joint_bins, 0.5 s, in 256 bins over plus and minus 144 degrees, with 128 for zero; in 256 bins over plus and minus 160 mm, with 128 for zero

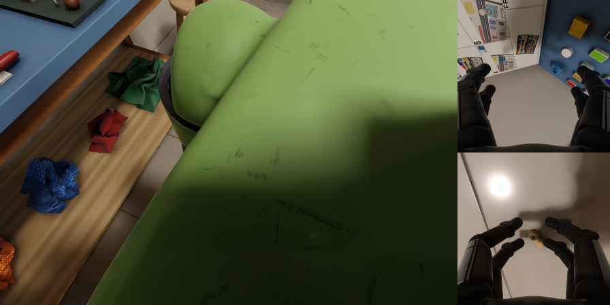R joints 81 -7 26 61 151 95 81, 135 -555 37, 0 0 -100, 98 -19 0, 31, tips 18 -23 147, 18 24 146, -18 23 146, -18 -23 147. L joints -14 80 56 18 20 -146 48, 649 201 899, 61 44 -66, -76 10 -64, 125, tips 18 70 147, 18 -70 146, -18 -70 147, -18 70 147. Torso joints 108. Base. Head -77 66. Camera 46 -59 931, 9 -40 -91, -97 -23 0

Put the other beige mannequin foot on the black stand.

128 129 127 127 129 127 127 61 128 128 128 128 127 127 128 128 128 128 128 128 128 128 128 128 128 128 128 251 128 128 128 128 128 128 128 128 128 128 128 128 128 128 128 128 128 128
